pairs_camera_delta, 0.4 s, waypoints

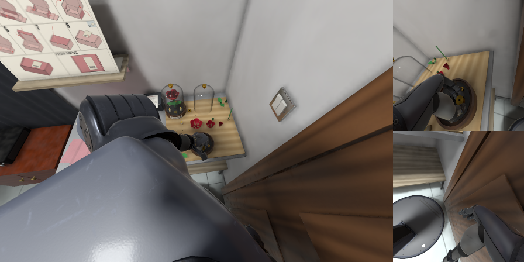R 183 474 570, -34 68 65, 60 -38 71, 96, tips 15 -12 123, 21 106 124, 4 106 125, -13 107 122, -28 104 102. L 36 93 719, 9 55 83, -65 66 -37, 14, tips 15 -32 124, 24 -61 125, 6 -61 125, -10 -43 56, -22 -42 51. Base. Head 51 60. Camera 1537, 0 -50 -87

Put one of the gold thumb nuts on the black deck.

L: position x=+0 y=+4 z=+8 grip=-14 thumb thumb_x=+0 thumb_y=-13 thumb_z=-4 index index_x=-1 index_y=+7 index_z=-2 middle middle_x=+0 middle_y=+7 middle_z=-2 ring ring_x=+0 ring_y=+1 ring_z=+0 little little_x=+0 little_y=+0 little_z=+0 | base forward=+0 left=+0 turn_left=+0.0 | head pan=-0.1 tilt=+0.0
